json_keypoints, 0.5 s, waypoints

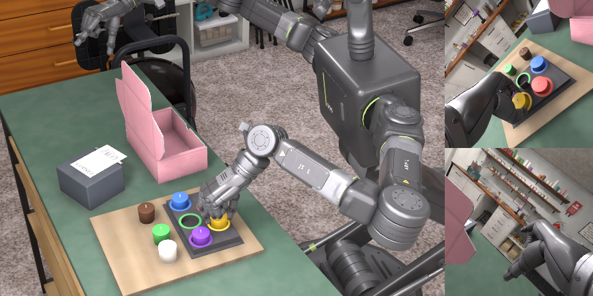R 698 -270 240, 46 29 -84, 70 46 54, 72, tips 15 -12 123, 16 106 124, 6 44 74, -10 40 66, -21 39 60. L 504 258 48, 0 0 -100, -100 -1 0, 20, tips 14 -22 124, 15 -69 126, 7 -45 63, -10 -43 56, -22 -42 51. Base. Camera 776 1285 988, -22 -79 -58, -96 27 0
{"right": {"points": [642.9, -305.4, 340.9, 665.5, -291.4, 215.2, 729.8, -248.7, 265.2], "thumb": [15.1, -12.3, 123.0], "index": [15.5, 105.5, 123.8], "middle": [5.9, 43.8, 74.4], "ring": [-9.9, 40.1, 66.4], "little": [-21.1, 39.1, 60.0]}, "left": {"points": [503.9, 257.5, 168.3, 483.3, 258.0, 48.3, 523.7, 258.2, 48.2], "thumb": [14.2, -21.8, 124.4], "index": [14.6, -69.4, 125.5], "middle": [6.7, -45.0, 63.2], "ring": [-10.3, -42.7, 56.1], "little": [-21.9, -42.0, 50.9]}, "base": [0.0, 0.0, 0.000]}

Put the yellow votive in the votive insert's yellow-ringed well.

{"right": {"points": [642.9, -305.3, 340.8, 665.6, -291.2, 215.1, 729.9, -248.6, 265.1], "thumb": [14.9, -12.0, 123.1], "index": [15.7, 105.6, 124.2], "middle": [5.9, 43.8, 74.3], "ring": [-10.0, 40.4, 66.3], "little": [-21.4, 39.2, 60.2]}, "left": {"points": [503.9, 257.4, 175.5, 480.8, 257.8, 55.6, 526.3, 258.0, 55.5], "thumb": [14.9, -18.0, 124.5], "index": [14.5, -73.8, 125.7], "middle": [6.7, -44.5, 63.6], "ring": [-10.3, -41.6, 56.0], "little": [-21.5, -42.0, 50.7]}}
